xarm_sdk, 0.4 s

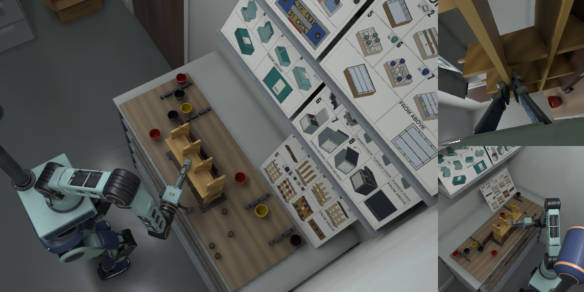R 487 -144 185, 79 61 -2, -1 -1 -100, 7. Base. Camera 151 -699 1744, 28 32 -90, 84 -54 7
arm.set_servo_cartesian([487.0, -144.2, 184.8, -91.0, -0.1, -52.5])
arm.set_gripper_position(42)
base.move(0.0, 0.0, 0.0)

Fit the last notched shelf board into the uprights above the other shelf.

arm.set_servo_cartesian([496.5, -144.3, 184.9, -90.8, 0.0, -52.7])
arm.set_gripper_position(1)
